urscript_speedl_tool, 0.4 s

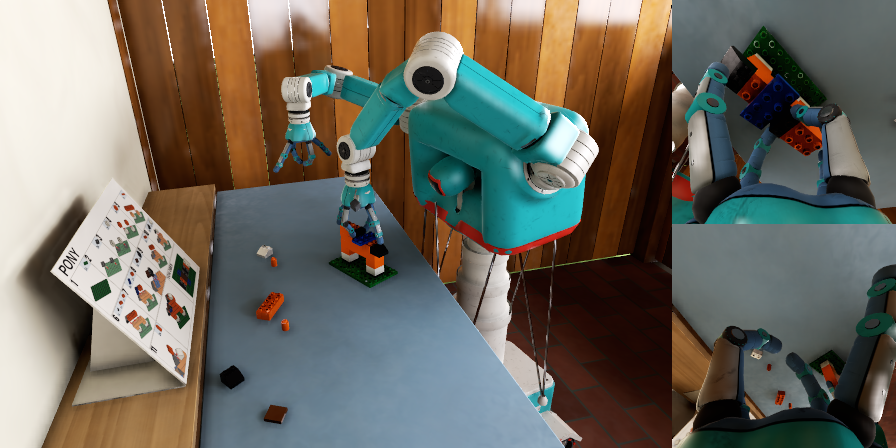R -120 451 1359, -1 100 0, 63 1 -78, 11, tips 0 -13 111, 96 0 108, 0 12 111, -92 0 112. L 28 543 1097, -1 100 0, -77 0 -63, 25, tips 0 19 122, 75 0 122, 0 -20 122, -76 0 122. Base. Camera 651, -2 43 90, 100 5 0

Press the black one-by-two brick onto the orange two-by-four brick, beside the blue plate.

speedl(in_tool([0.000, 0.000, 0.000, 0.00, 0.00, 0.00]), a=5) # right
rq_move(231) # right
set_thumb([0.000, 0.000, 0.000]) # right
set_index([0.000, 0.000, 0.000]) # right
set_middle([0.000, 0.000, 0.000]) # right
set_ring([0.000, 0.000, 0.000]) # right
speedl(in_tool([0.000, 0.000, -0.002, 0.00, 0.00, 0.00]), a=5) # left
rq_move(195) # left
set_thumb([0.000, 0.060, 0.032]) # left
set_index([0.000, 0.000, 0.000]) # left
set_middle([0.000, -0.085, 0.051]) # left
set_ring([0.000, 0.000, 0.000]) # left
set_base([0.000, 0.000, 0.000])
